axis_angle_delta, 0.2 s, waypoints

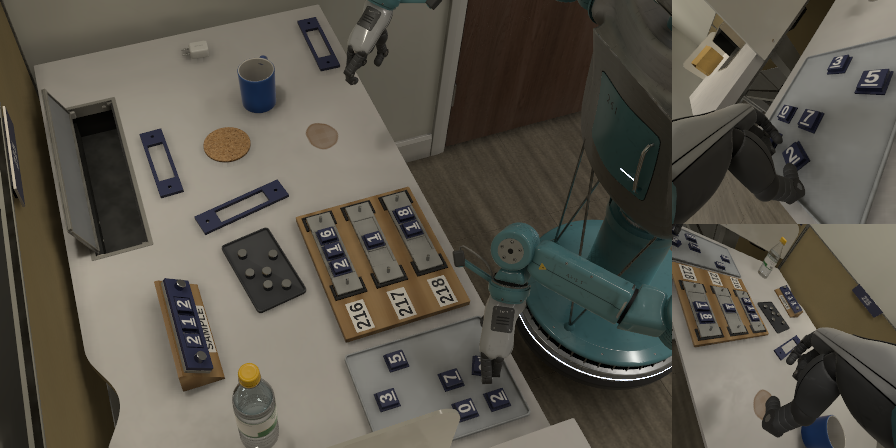R 597 -259 193, 0 0 -100, 87 50 0, 35, tips 15 12 111, 15 82 112, 6 44 74. L 587 309 21, 0 0 -100, -46 -89 0, 22, tips 16 -21 106, 16 -73 108, 6 -44 74. Base. Camera 1040 835 1228, -20 -58 -79, -94 33 0

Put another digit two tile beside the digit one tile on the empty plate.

right thumb: 0.0 0.0 0.0; index: 0.0 0.0 0.0; middle: 0.0 0.0 0.0
left position: 0.1 0.0 -0.3; rotation: 0.23 0.67 -0.71 0.7; gripper: 2.2; thumb: 0.0 0.0 0.0; index: 0.0 0.0 0.0; middle: 0.0 0.0 -0.1
base: 0.0 0.0 0.0
